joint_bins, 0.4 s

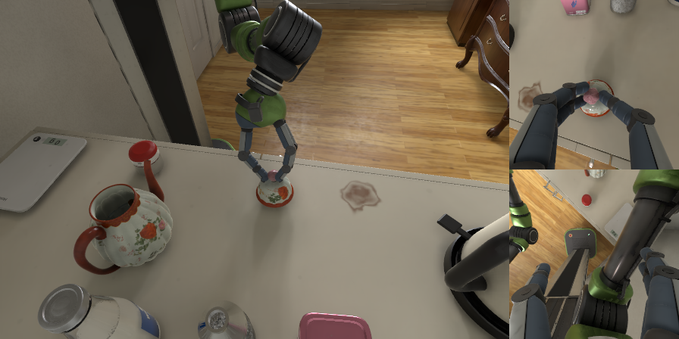R joints 22 85 137 -41 115 38, 257 -218 1400, 5 0 -100, 5 -100 0, 126, tips 0 -75 146, 12 74 147, -12 74 147. L joints -13 24 92 40 -98 63, 668 6 934, 57 -21 -80, -57 -79 -20, 13, tips 0 14 146, 12 -15 147, -12 -17 147. Torso joints 596. Camera 946 -169 1327, -58 30 -76, 52 85 -7

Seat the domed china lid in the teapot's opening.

128 128 128 128 128 128 255 128 128 128 128 128 128 128 128 128 117 148 141 133 103 150 0 128 124 126 128 132 126 128 132 126 128
